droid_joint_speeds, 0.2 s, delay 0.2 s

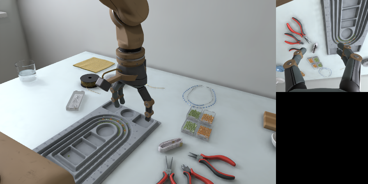R joints 13 34 99 -14 49 -103, 396 -78 177, 7 -3 -100, 21 98 -1, 77, tips 0 -47 122, 10 44 123, -10 44 123. Torso joints 453. Camera 37 -275 460, 77 39 -50, 48 -88 5

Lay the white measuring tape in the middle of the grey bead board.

[0.14, 0.95, -1.02, -0.07, -0.15, 0.49, 0.49, 0.000, 0.023, 0.001, 0.000, 0.005, 0.001, 0.000, 0.005, 0.001, 0.000]
